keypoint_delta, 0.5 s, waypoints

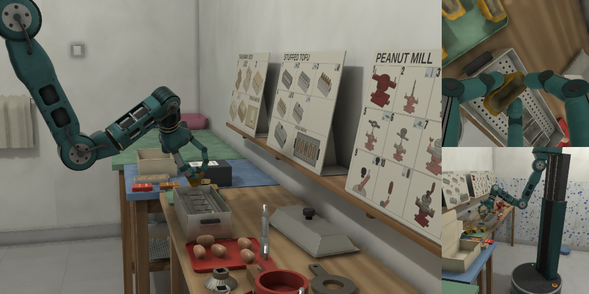R -72 335 1372, 52 84 12, 60 -27 -76, 30, tips 0 -25 152, 19 11 151, -21 12 152. Base. Camera 1259, 0 19 98, 100 0 0

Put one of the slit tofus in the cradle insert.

R502512495502499495496501502t500501500i500500500m501499500
